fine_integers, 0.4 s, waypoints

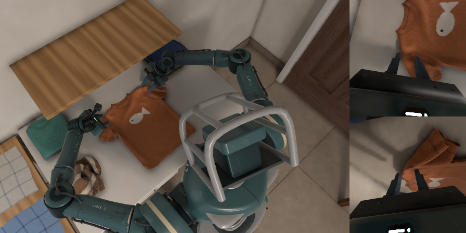R 592 -132 822, 23 49 -84, -96 0 -27, 36. L 587 133 820, 23 -50 -84, -97 -2 -26, 38. Base. Camera 4 227 1891, 32 -30 -90, -67 -74 1
59214,-13166,82165,-18854,17620,2323,3644,58715,13303,82003,19616,-20686,8079,3753,0,0,0

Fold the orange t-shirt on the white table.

58251,-14355,85176,-18817,16250,-456,3990,58147,14515,84711,19688,-22799,10244,3960,0,0,-1
